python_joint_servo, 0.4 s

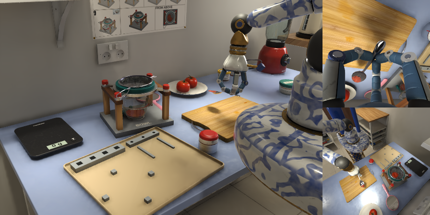R joints 79 70 72 111 -67 67 -53, 428 -173 118, -6 13 -99, 26 96 11, 6, tips 0 -15 132, 5 5 132, -9 5 130. Torso joints 580. Base. Camera -169 693 526, 69 -60 -42, -65 -76 1
arm.servo_j([1.371, 1.226, 1.261, 1.929, -1.173, 1.175, -0.918])
arm.gripper.move(0.006)
arm.move_thumb(0.000, -0.015, 0.132)
arm.move_index(0.005, 0.005, 0.132)
arm.move_middle(-0.009, 0.005, 0.130)
torso.move(0.580)
base.move(0.000, 0.000, 0.000)

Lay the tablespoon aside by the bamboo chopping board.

arm.servo_j([1.478, 1.252, 1.148, 1.995, -1.411, 1.068, -1.083])
arm.gripper.move(0.000)
arm.move_thumb(0.000, -0.013, 0.130)
arm.move_index(0.002, 0.001, 0.129)
arm.move_middle(-0.007, 0.005, 0.129)
